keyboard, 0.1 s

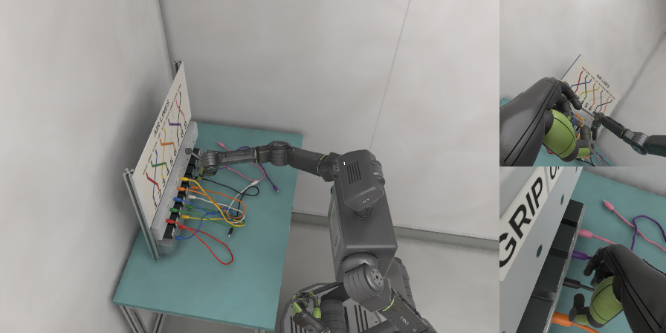R -249 1682 1343, -40 90 -14, 29 27 92, 19, tips 17 23 107, 17 70 108, 6 43 74, -10 40 66, -22 39 59. L 160 1497 694, -8 -9 99, 87 49 11, 17, tips 17 -25 106, 17 -69 108, 6 -44 75, -10 -40 66, -21 -39 59. Base. Camera 1746, -1 77 64, 100 2 0

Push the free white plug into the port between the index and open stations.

R> d9 r8 s2 k6 e1 x1
